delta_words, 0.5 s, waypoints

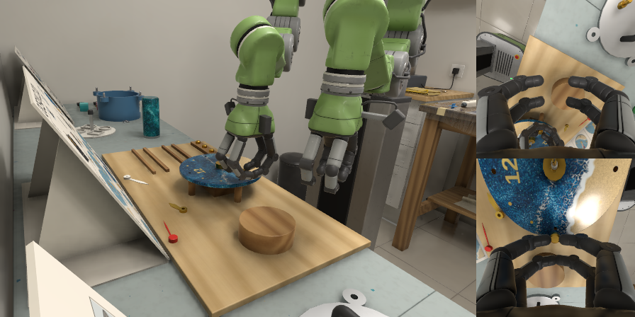R 32 257 597, 0 100 1, 84 0 55, 10, tips 18 -13 131, 18 13 131, -18 6 131, -18 -6 131. L 157 213 480, 0 100 0, -52 0 -85, 33, tips 18 25 131, 18 -25 131, -18 -25 130, -18 24 131. Base. Camera 340, 2 35 94, 100 -6 0

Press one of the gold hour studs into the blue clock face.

R left 4 down 4 away 8 tipaway 1 tipright 1 close 10t500503498i500494497m500494496r500507496 L right 0 close 1t500500500i500500501m500500500r500500500 B500500500
